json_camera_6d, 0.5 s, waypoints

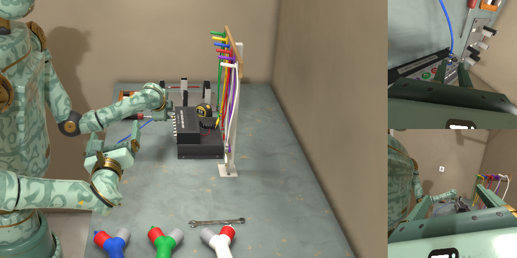R -199 8 1313, 3 -68 74, 93 -26 -27, 110. L -103 -64 1986, 21 24 95, 3 -97 24, 27. Base. Camera 1759, 3 -88 -46
{"right": {"position": [-0.199, 0.008, 1.313], "rotation": [-0.373, -0.689, -0.621, 0.927, -0.259, -0.271], "gripper": 0.110}, "left": {"position": [-0.103, -0.064, 1.986], "rotation": [-0.977, 0.022, 0.211, 0.029, -0.971, 0.236], "gripper": 0.027}, "base": [0.000, 0.000, 0.000]}

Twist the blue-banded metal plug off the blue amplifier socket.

{"right": {"position": [-0.199, 0.008, 1.313], "rotation": [-0.373, -0.689, -0.622, 0.927, -0.259, -0.270], "gripper": 0.110}, "left": {"position": [-0.100, -0.057, 1.995], "rotation": [-0.984, 0.061, 0.165, -0.012, -0.959, 0.283], "gripper": 0.027}, "base": [0.000, 0.000, 0.000]}
